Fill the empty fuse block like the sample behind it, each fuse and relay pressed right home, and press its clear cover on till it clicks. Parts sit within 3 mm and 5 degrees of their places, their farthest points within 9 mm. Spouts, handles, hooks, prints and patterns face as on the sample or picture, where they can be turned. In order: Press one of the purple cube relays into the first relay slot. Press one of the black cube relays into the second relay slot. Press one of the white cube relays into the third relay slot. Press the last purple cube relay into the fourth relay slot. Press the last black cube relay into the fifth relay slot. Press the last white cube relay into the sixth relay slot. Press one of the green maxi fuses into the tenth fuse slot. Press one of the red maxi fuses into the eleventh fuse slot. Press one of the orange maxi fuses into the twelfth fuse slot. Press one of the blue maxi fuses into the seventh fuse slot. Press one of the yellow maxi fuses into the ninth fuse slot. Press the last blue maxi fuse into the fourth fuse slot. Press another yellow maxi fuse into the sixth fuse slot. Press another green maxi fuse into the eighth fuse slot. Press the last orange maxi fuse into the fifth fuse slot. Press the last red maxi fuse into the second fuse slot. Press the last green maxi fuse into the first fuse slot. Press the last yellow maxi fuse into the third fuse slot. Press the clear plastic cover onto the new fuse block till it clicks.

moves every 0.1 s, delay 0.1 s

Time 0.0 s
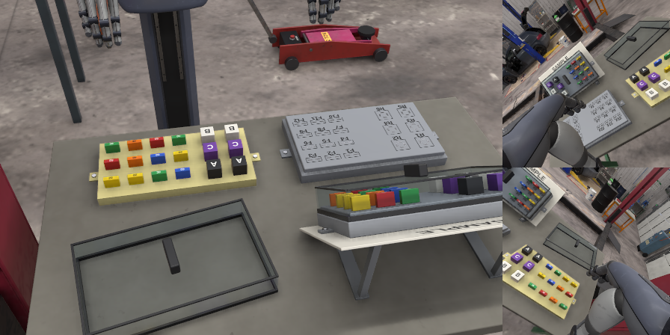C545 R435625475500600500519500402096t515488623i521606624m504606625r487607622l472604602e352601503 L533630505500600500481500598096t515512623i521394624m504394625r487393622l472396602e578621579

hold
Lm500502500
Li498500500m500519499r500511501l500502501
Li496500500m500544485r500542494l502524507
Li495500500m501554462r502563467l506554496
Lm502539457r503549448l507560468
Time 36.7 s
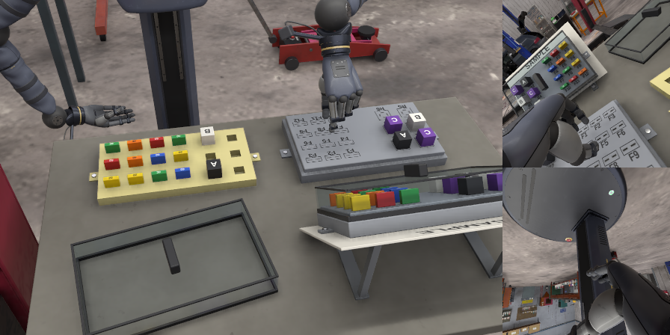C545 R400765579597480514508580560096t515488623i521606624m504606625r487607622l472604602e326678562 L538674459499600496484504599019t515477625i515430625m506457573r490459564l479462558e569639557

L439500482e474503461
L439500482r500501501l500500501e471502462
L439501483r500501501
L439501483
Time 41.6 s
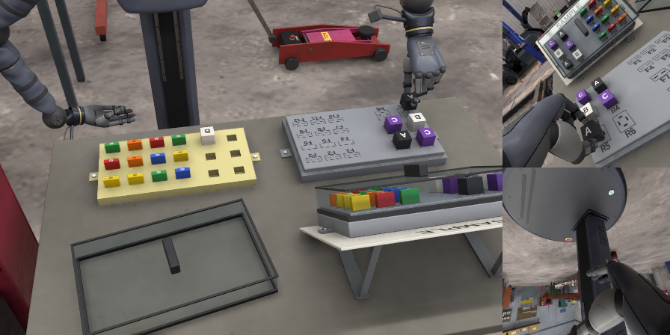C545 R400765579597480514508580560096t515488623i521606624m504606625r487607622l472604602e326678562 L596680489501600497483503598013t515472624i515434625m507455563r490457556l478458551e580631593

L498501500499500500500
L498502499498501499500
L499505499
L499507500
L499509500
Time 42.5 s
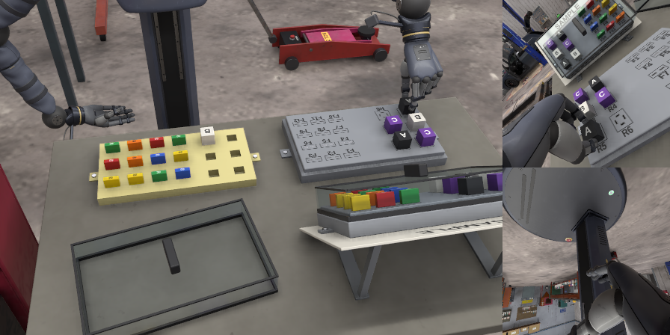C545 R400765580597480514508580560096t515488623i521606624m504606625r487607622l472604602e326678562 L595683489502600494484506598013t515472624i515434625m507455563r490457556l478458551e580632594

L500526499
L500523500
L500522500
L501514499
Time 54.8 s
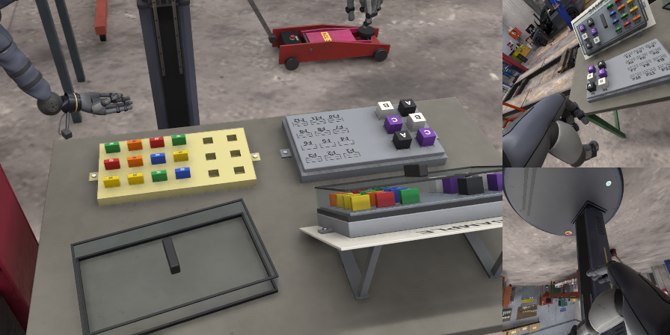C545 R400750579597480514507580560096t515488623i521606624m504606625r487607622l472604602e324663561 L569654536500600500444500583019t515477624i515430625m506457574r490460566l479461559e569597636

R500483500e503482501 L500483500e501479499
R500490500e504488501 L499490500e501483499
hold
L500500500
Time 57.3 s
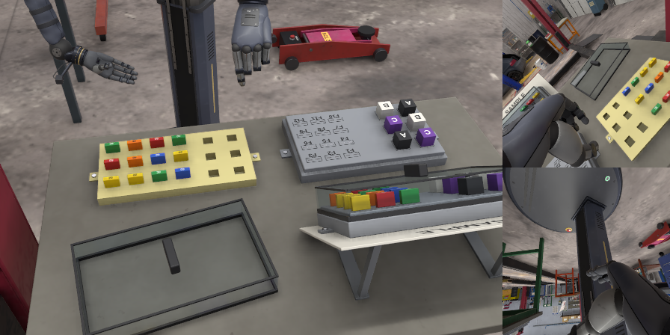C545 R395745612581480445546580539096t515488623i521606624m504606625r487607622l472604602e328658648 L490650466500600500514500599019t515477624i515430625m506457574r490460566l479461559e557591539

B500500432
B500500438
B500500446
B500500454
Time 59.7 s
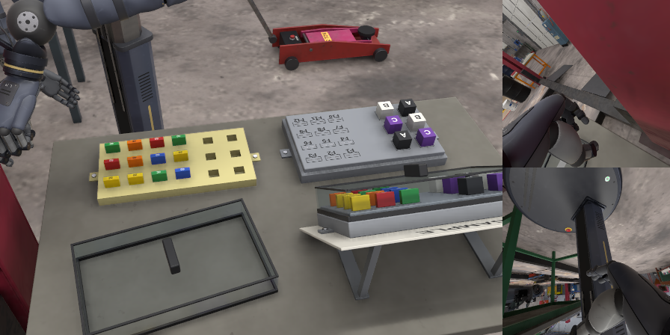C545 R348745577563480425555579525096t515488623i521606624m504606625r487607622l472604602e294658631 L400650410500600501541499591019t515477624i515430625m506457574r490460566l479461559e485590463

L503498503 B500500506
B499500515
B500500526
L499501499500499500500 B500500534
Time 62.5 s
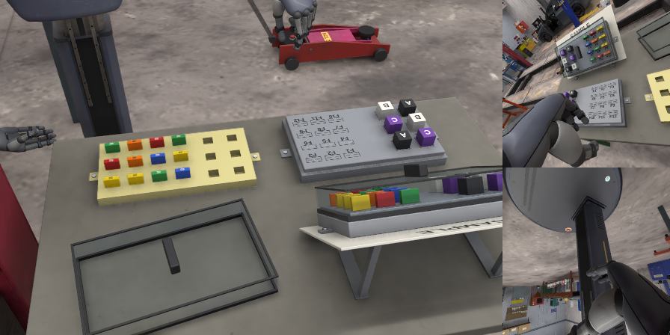C545 R352745529595480523502580561096t515488623i521606624m504606625r487607622l472604602e280658505 L524650502500600500436500577019t515477624i515430625m506457574r490460566l479461559e515590601

hold
L500500499
hold
hold
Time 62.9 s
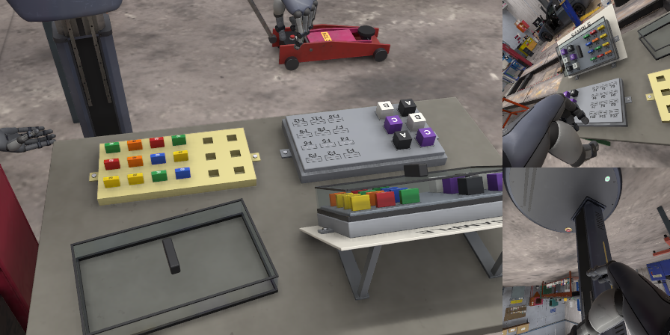C545 R352745529595480523502580561096t515488623i521606624m504606625r487607622l472604602e279658505 L524650501500600500436500577019t515477624i515430625m506457574r490460566l479461559e515590601

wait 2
L499499499
L498499497500502499500
L497498494501503498500e504498494
L496497492502504498500e506498490
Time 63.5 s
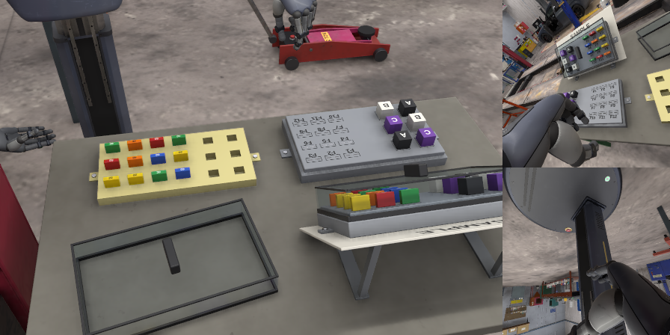C545 R352745529595480523502580560096t515488623i521606624m504606625r487607622l472604602e279658505 L523649500501600500438501578019t515477624i515430625m506457574r490460566l479461559e516590599

L495496490502504497500e507497488
L493496487501505497500e507497486
L491496486502507497500e508498484
L489496484502508497500e510503483
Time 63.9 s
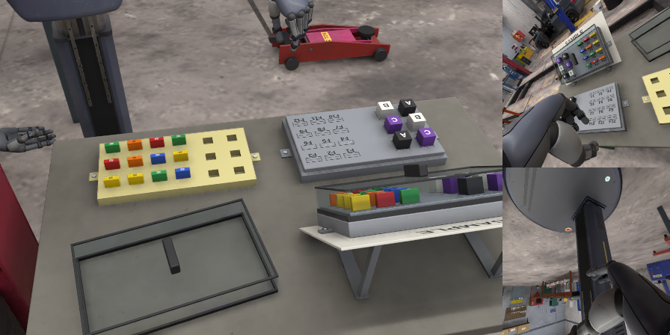C545 R352745529595480523502580561096t515488623i521606624m504606625r487607622l472604602e279658505 L521647495506600503444501583019t515477624i515430625m506457574r490460566l479461559e519589593

L487496482501508496500e510502480
L486497481501508497500e511505479
L484497481501509498500e510507478
L482497481500509498500e510510480
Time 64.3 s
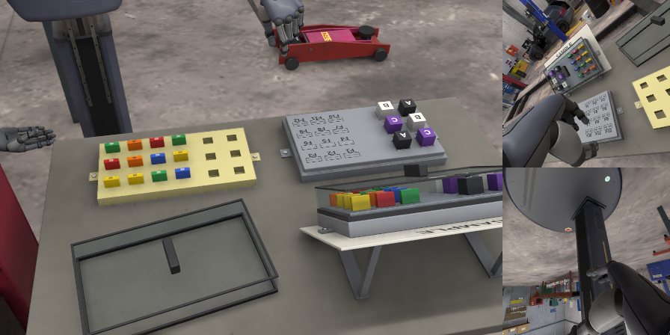C545 R352745529595480523502580561096t515488623i521606624m504606625r487607622l472604602e280658505 L515646487511599504455501589019t515477624i515430625m506457574r490460566l479461559e524591584

L481499482499508499500e509515479
L482498483499507500500e508517480
L483499486499506501500e507521484
L485499488498505501500e505524487
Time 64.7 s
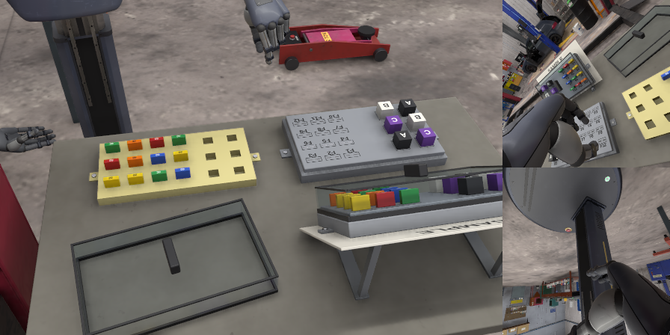C545 R352745529595480523502580561096t515488623i521606624m504606625r487607622l472604602e279658505 L507645480511599502465502594019t515477624i515430625m506457574r490460566l479461559e527599576

L487498490497504502500e503524488
Re499501499 L491499493497502503500e502527492
L495500496498500504500e500529496
L499502500498498504500e498532501
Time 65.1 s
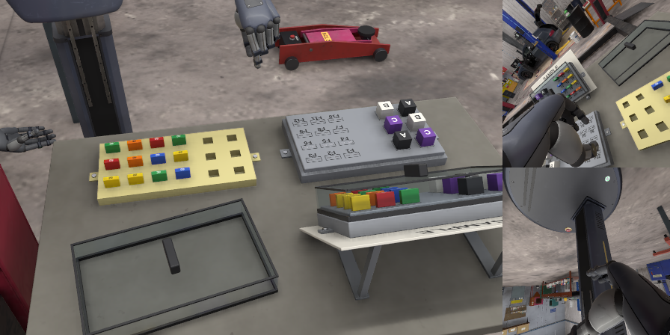C545 R352745529595480523502580561096t515488623i521606624m504606625r487607622l472604602e279658504 L503645476507600498469504595019t515477624i515430625m506457574r490460566l479461559e528610572

L504502503498497504500
L508502507498496503500e494527509
L512502510498494503500e492525512
L514503514499492503500e491523515
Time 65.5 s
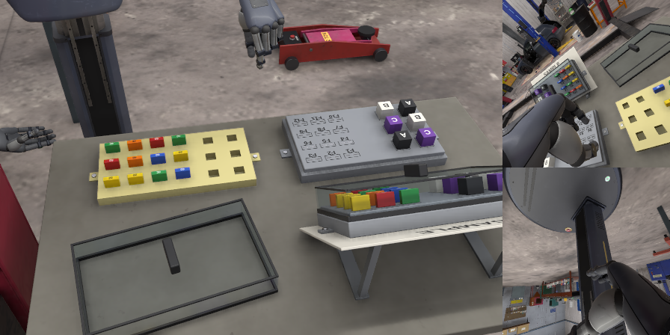C545 R352745529595480523502580561096t515488623i521606624m504606625r487607622l472604602e279658504 L506646479502600495462505592019t515477624i515430625m506457574r490460566l479461559e526623575

L517503517500492502500e489521514
L519504519501492502500e489518516
L519504520501491501500e489514517
L519504521502491501500e490511517
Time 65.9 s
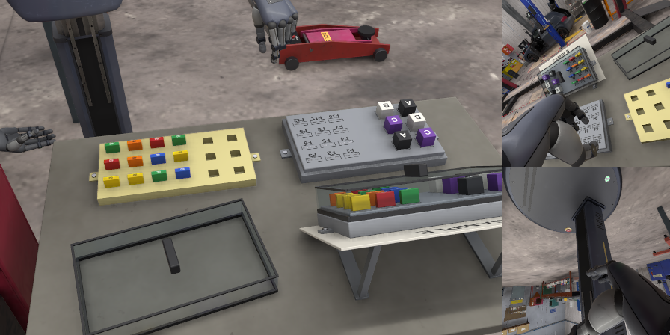C545 R352745529595480523502580561096t515488623i521606624m504606625r487607622l472604602e280658504 L513648487499600496451503587019t515477624i515430625m506457574r490460566l479461559e521631583

L518503521502492500500e490508517
L516504521502492500500e490507517
L514503520502493500500e491505515
L512502518502494500500e493503513
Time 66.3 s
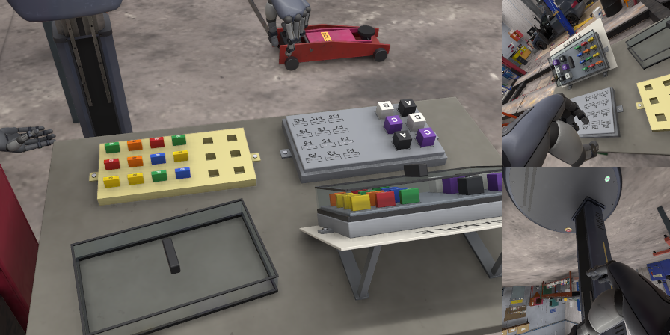C545 R352745529595480523502580561096t515488623i521606624m504606625r487607622l472604602e280658504 L520649496499600498441501581019t515477624i515430625m506457574r490460566l479461559e516635590

L510501514502495499500e495501510
L507501510501496499500e495501508
L505501507e496500505
L502500504501499500500
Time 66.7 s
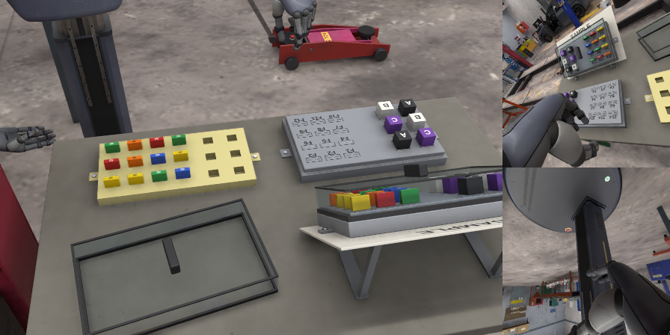C545 R352745529595480523502580561096t515488623i521606624m504606625r487607622l472604602e280658504 L524650501500600499436501577019t515477624i515430625m506457574r490460566l479461559e514635593

hold
L500500499500500500500
hold
L500500500
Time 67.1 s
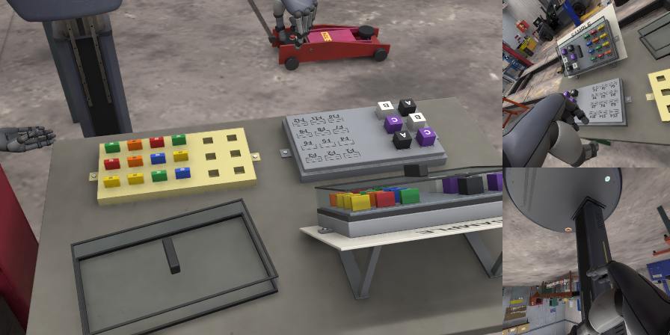C545 R352745529595480523502580561096t515488623i521606624m504606625r487607622l472604602e279658504 L524650501500600500436500577019t515477624i515430625m506457574r490460566l479461559e514635593

Lt500501501i500498501m500500501
Lt500508502i501490502m499499509
Lt500520502i502479502m498486535
Lt500527500i505472499m499464547
Lt500526497i507477497m499443537
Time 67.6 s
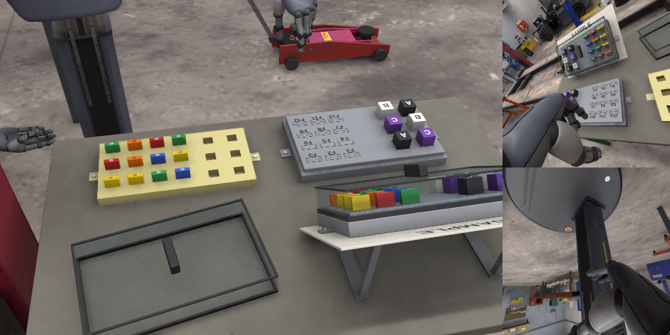C545 R352745529595480523502580561096t515488623i521606624m504606625r487607622l472604602e279658504 L524650501500600500436500577056t515496626i517407627m505443611r490460566l479461559e514635593

Li506487497m502458515
Lm502474501
Lm501489499
hold
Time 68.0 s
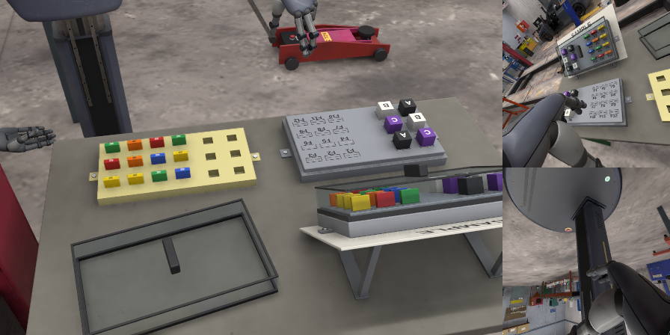C545 R352745529595480523502580561096t515488623i521606624m504606625r487607622l472604602e279658504 L524650501500600500436500577096t515512623i523394624m506396625r490460566l479461559e514635593

hold
Lm500499500
L497501498t500488501i501508501m500509500
L491504493t500484501i501512501m500512500
L486507488t500486501i500513500m500512500
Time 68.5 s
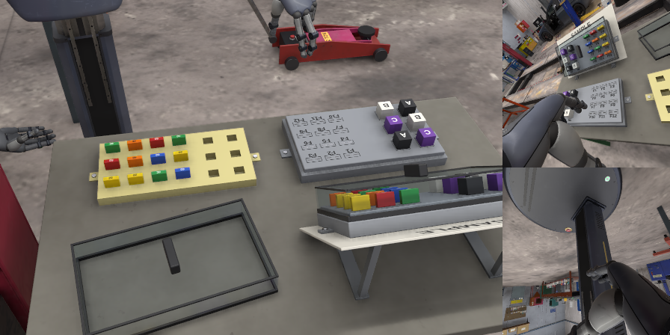C545 R352745529595480523502580560096t515488623i521606624m504606625r487607622l472604602e279658504 L522650500500600500436500577084t515501624i524403626m506402625r490460566l479461559e515634593

L484508485t500488500i500511500m500512500
L484508483498501501500t500487500i500512500m500512500
L484508483496503503500t500487500i500512500m500512500
L484509484493504504500t500489500i500512500m500512500
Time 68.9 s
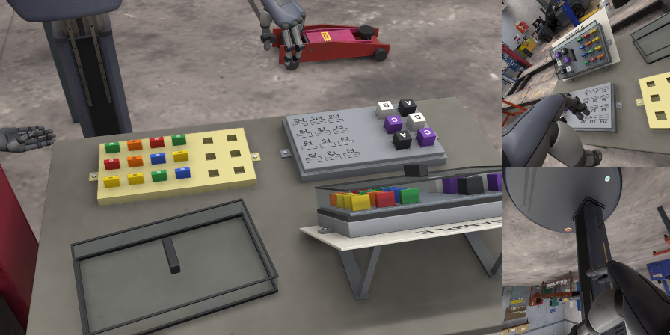C545 R352745529595480523502580561096t515488623i521606624m504606625r487607622l472604602e279658504 L515654493498600498438501578053t515486625i524419625m506417625r490460566l479461559e518630589

L484509485491505505500t500491500i500512500m500512500
L484509486491506505500t500491500i500512500m500512500
L483509486491506505500t500491500i500511500m500512500
L483509486491506504500t500495500i500506500m500505500e495507503
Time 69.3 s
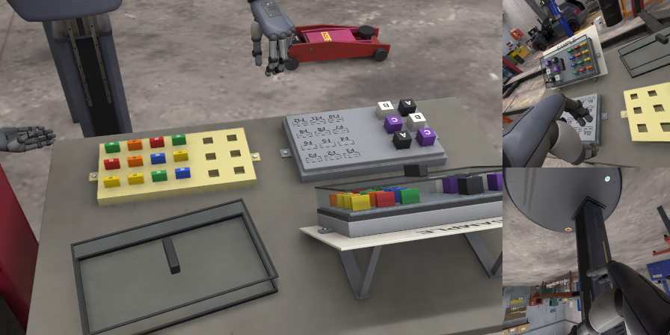C545 R352745529595480523502580561096t515488623i521606624m504606625r487607622l472604602e279658504 L508658486491598485444507582026t515474625i524434626m506433626r490460566l479461559e516634590

L482508487492506504500t500496500i500504500m500504500e497505502
L481508488493507503500t500497499i500503499m500502499e498504500
L481508488494506502500t501489497i499506498m500506498r500500498l500500499
L480508489495506501500t501497499i500502499m500502499r500500499l500501500
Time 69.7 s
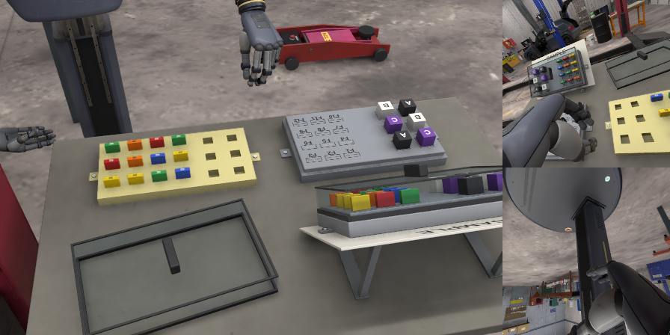C545 R352745529595480523502580561096t515488623i521606624m504606625r487607622l472604602e279658504 L500662480485596476451513586014t515468624i524440625m506438625r490460566l479461559e516635590

L479508489496506500500t501493498i499503499m500503499r500500498l500500499
L478508490498506499500t500505501i500496501m500498501r500500501l500500501
L478508490499506498500t500499500i500499500m500501500r500500501l500499500
L478508490500506497500t499505502i501497501m500498501l500500501
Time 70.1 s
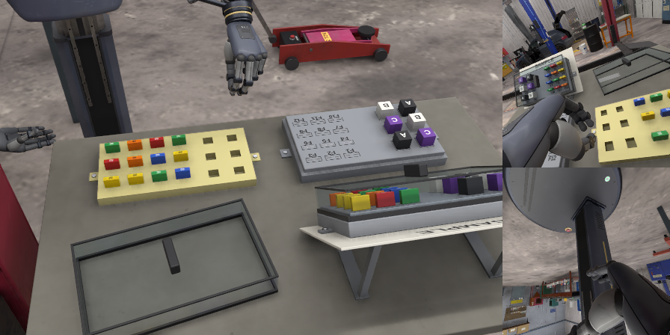C545 R352745529595480523502580561096t515488623i521606624m504606625r487607622l472604602e279658504 L491665475484595474460517590012t516466623i523439625m506439625r490460566l478461559e519634585

L477507491501506496500
L477507492503506496500
L477508493504506495500
L477509493505506495500
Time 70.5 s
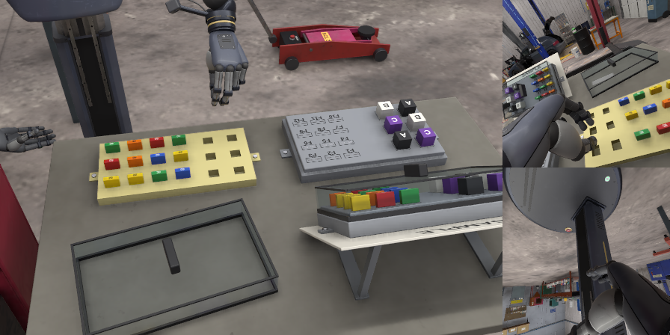C545 R352745529595480523502580561096t515488623i521606624m504606625r487607622l472604602e279658504 L481669472488597479469516594016t515469625i524438625m506438625r490460566l478461560e521636574

L477509493506506495500
L477510492507506494500
L477510492508506493500
L477511492507505494500
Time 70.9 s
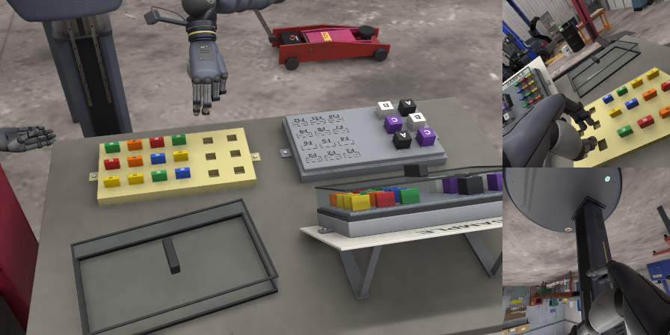C545 R352745529595480523502580561096t515488623i521606624m504606625r487607622l472604602e279658504 L472673469496599490478509597016t515469625i524438625m506438625r490460566l478461560e517649559

L478513493506504496500
L481515494504503497500
L484517495
L488520496
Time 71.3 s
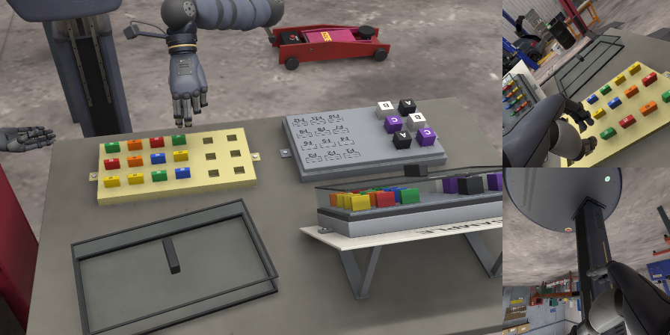C545 R352745529595480523502580561096t515488623i521606624m504606625r487607622l472604602e279658504 L463679466500600496483504599016t515469625i524438625m506438625r490460566l478461560e511658550

L493522498
L497521499
L499518500
L500512500
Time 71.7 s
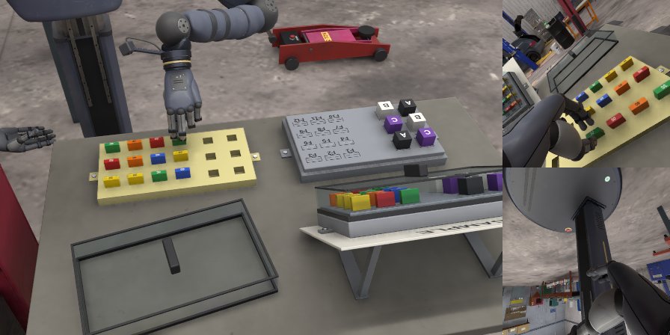C545 R352745529595480523502580561096t515488623i521606624m504606625r487607622l472604602e279658504 L461688466500600496483504598016t515469625i524438625m506438625r490460566l478461560e508661552

L500505500
hold
hold
L500501500t500494500i500504500m500505500
L501502500
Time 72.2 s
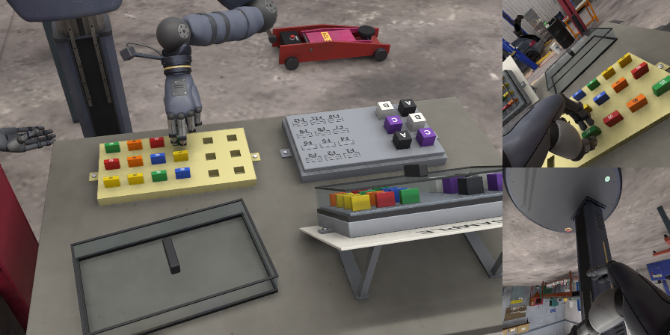C545 R352745529595480523502580561096t515488623i521606624m504606625r487607622l472604602e279658504 L461690466500600496483504598014t515468625i524438625m506439625r490460566l478461560e508661552

Lt500494500i500505500m500505500
Lt500494500i500505500m500505500
Lt500499499i500501500m500501500
Lt501490496i499504498m500504497r500500499l501500499
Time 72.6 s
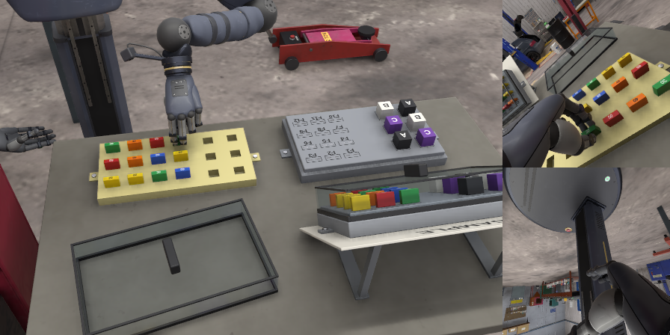C545 R352745529595480523502580561096t515488623i521606624m504606625r487607622l472604602e279658504 L461690466500600496483504598007t515464625i524442626m506443626r490460566l478461560e508661553

L500495500t502481492i498508496m500508495r500500497l501500497
L500487500t503475489i497511495m499511494
L501476500t502476490r500500497l501500497e506492490
L504469501500500501500t502477491r500500497
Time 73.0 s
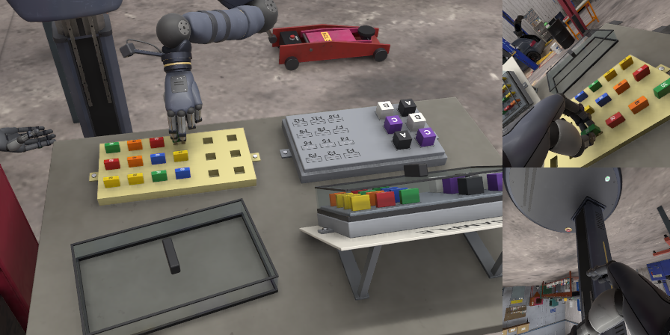C545 R352745529595480523502580561096t515488623i521606624m504606625r487607622l472604602e279658504 L462684466500600496483504598004t515462624i523442625m506443625r490460563l479461556e509660551

L519467503503500504500t503478491l501499498
L536469505506500508500r500500497l500500498
L550478507508500511500
L558489509509500513500r500499497l500500498
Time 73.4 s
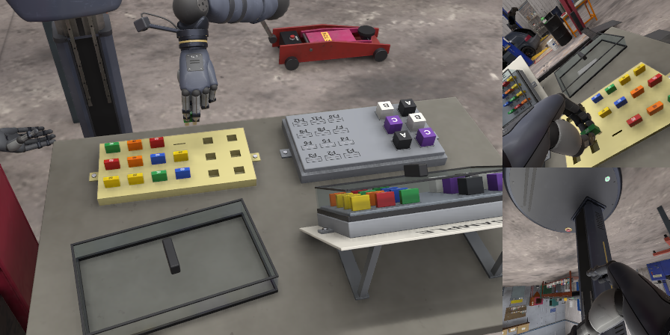C545 R352745529595480523502580561096t515488623i521606624m504606625r487607622l472604602e280658504 L475672468490599503483495598004t515462624i523442625m505443625r490460559l479461554e518647555

L560496509508500512500
L560498509506500509500
L559500509504500505500t502478491r499499498l500499499e509467525
L558500510e506471522
